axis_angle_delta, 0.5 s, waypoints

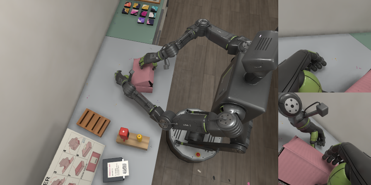R 542 -47 986, 13 5 -99, 94 30 14, 62, tips 15 7 124, 21 84 125, 4 84 126, -13 84 121, -28 86 109. L 687 6 894, 3 -73 -68, -100 -4 0, 66, tips 14 -7 125, 21 -88 125, 4 -88 125, -13 -88 122, -27 -90 109. Base. Camera 311 582 2025, 18 -39 -90, -91 -40 -1

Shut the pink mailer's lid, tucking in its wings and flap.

right position: -0.1 0.0 -3.3; rotation: -0.33 0.94 0.02 2.8; gripper: 5.0; thumb: 0.0 0.8 0.0; index: 0.0 -0.3 0.0; middle: 0.0 -0.2 -0.1; ring: 0.0 -0.6 0.0; little: 0.0 -0.6 0.0
left position: 0.0 0.0 -0.1; rotation: -0.75 0.66 -0.02 0.1; gripper: 6.8; thumb: 0.0 0.1 0.0; index: 0.0 0.0 0.0; middle: 0.0 0.0 0.0; ring: 0.0 0.0 0.0; little: 0.0 0.0 0.0
base: 0.0 0.0 0.0
